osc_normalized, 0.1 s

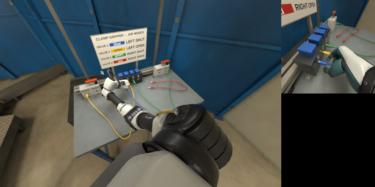R 577 -431 68, 47 -24 -85, -45 -90 0, 14, tips 15 28 124, 15 68 126, 7 45 66, -10 42 58, -22 41 52. Base. Head -48 49. Camera 44 -61 688, 44 -49 -76, -74 -67 0

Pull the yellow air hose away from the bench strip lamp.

[0.000, 0.000, 0.000, 0.000, 0.000, 0.000, 0.70, 0.000, 0.008, 0.000, 0.000, 0.000, 0.000, -0.006, 0.014, 0.013, 0.001, -0.012, 0.012, 0.007, -0.006, 0.021, 0.000, 0.000, 0.000, 0.000, 0.000]
